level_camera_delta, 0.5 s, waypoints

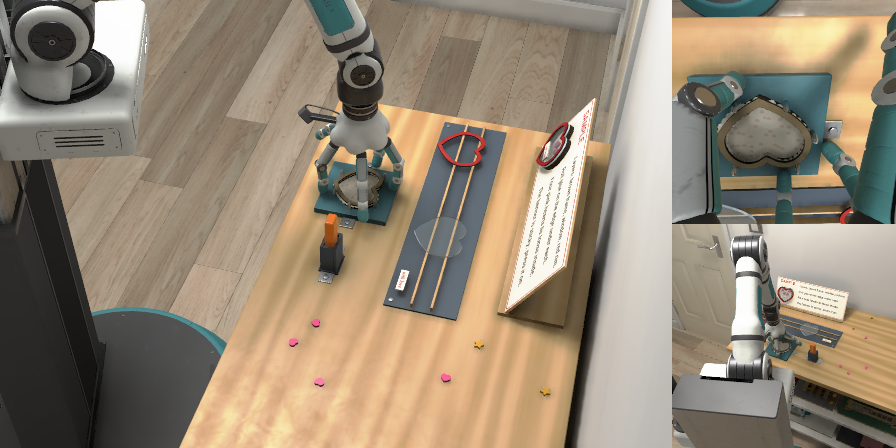R 36 1248 1378, 1 100 2, 94 -2 33, 104, tips 0 -70 150, 113 -37 129, 30 41 151, -35 48 150, -113 -37 129. Base. Camera 1273, 0 70 71, 100 1 0

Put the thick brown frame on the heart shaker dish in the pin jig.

R499504500500500500554t500479496i500500501m523532495r482524496l500500500 B500500500
